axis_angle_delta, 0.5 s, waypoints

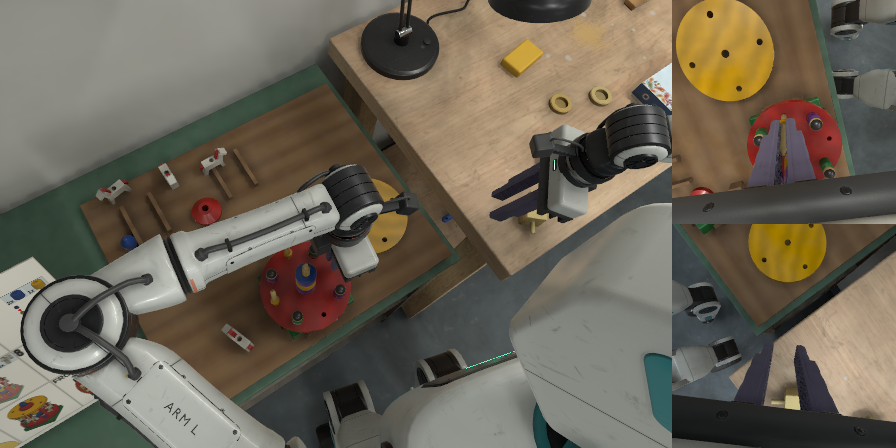R 368 -173 153, 13 23 -97, 87 -50 0, 28. L 367 120 117, 0 0 -100, -99 -10 0, 7. Base. Camera 177 234 871, 31 -17 -94, -31 -95 7

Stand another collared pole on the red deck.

right position: 0.0 0.1 0.0
left position: 0.0 0.0 -1.3; rotation: -0.86 -0.18 -0.48 0.1; gripper: 0.0
base: 0.0 0.0 0.0
